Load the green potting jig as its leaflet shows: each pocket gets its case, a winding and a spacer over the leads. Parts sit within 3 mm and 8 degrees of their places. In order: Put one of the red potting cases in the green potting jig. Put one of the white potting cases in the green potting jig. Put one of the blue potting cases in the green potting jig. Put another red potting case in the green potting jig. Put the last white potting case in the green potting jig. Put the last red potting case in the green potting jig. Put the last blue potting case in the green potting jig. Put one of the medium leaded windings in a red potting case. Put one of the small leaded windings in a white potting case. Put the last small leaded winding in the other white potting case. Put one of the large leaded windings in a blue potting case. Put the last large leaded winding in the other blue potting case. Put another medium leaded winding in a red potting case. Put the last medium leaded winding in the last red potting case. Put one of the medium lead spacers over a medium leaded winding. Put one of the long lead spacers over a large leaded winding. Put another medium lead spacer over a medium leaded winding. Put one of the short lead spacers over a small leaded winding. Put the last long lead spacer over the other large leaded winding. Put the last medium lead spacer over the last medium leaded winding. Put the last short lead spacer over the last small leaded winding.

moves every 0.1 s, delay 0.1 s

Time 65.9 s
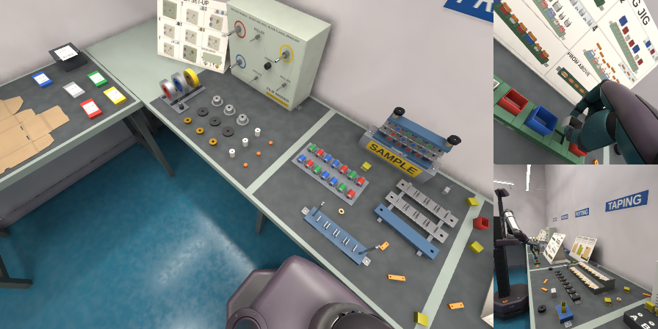C559 R696667168522598499568485572006t515531624i516560625m507544568r490541561l479540555e603570178 E543559

R501515497e503513493
hold
R499501500
hold
hold
R499500501499501500500
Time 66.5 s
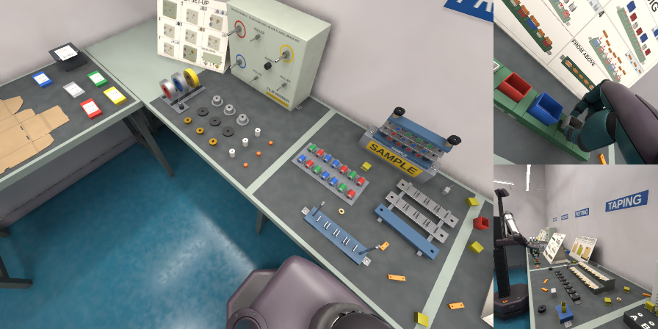C559 R697671167522597499568485572006t515531624i516560625m507544568r490541561l479540555e604573176 E543559

R499502501498502501500
R499503501
R498503501
R497504501498501501500
R497504501497501503500
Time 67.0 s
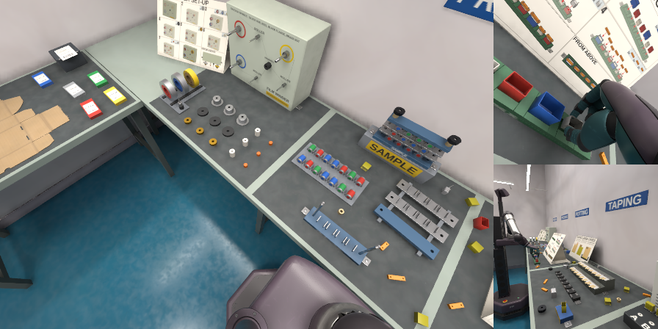C559 R696672167521598496570488571006t515531624i516560625m507544568r490541561l479540555e604573177 E543559

R499503502498501508500
R503504501501501512500
R505504499503501515500
R505505498504501515500e525522516
R503502499503500510500e518517512
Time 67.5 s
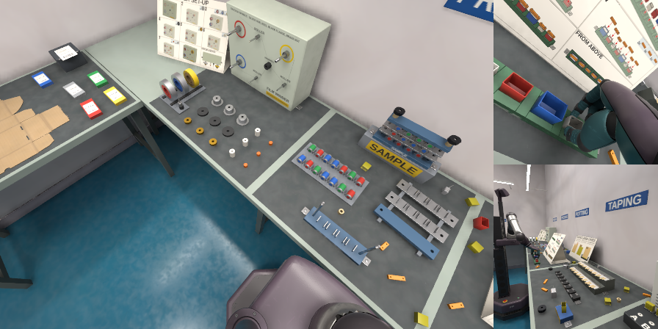C559 R697675167504600497572499570006t515531624i516561625m507544568r490541561l479540555e612577183 E543559

Rt501505499i500496499
R499499501500500501500
hold
hold
E498500
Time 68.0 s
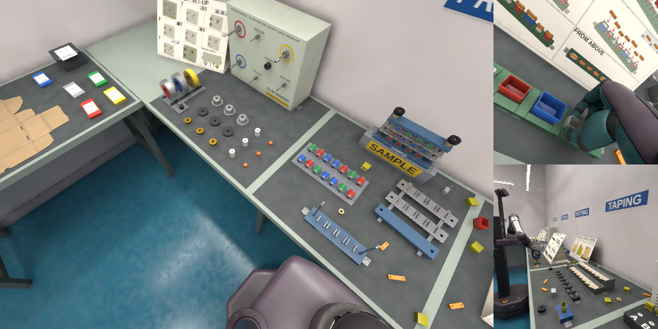C559 R697675167499600499572501570006t516531624i516561626m507544568r490541561l479540555e614579185 E543559

E486498
E463494
E432488
E401483
E374478
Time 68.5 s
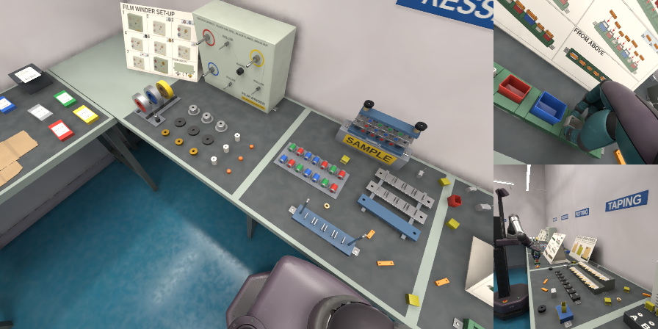C557 R707676215500600498553501585006t516531624i516561626m507544568r490541561l479540555e623580213 E529557

E354475
E342473
E339473
E345474
E360476
